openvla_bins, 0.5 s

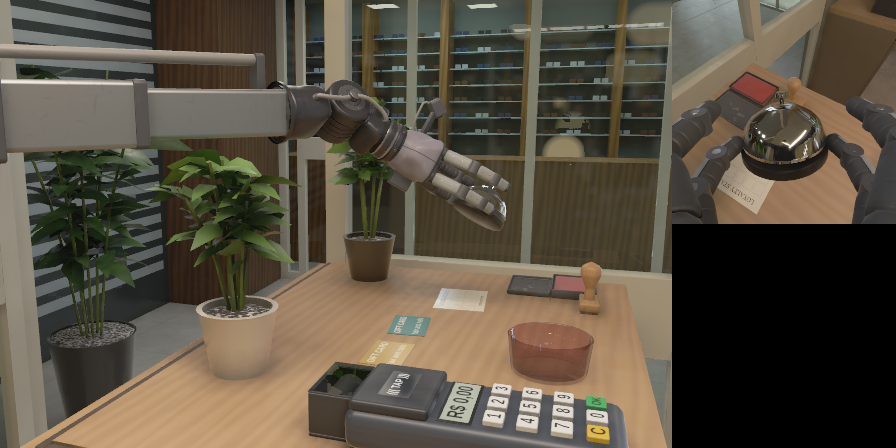R 216 -47 1011, 85 46 25, 23 11 -97, 103, tips 18 -60 147, 18 59 147, -18 46 149, -18 -45 149. Camera 320, -1 -98 -17

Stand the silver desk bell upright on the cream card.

119 102 172 143 158 114 209 128 128 128 128 128 128 128 128 128 128 128 128
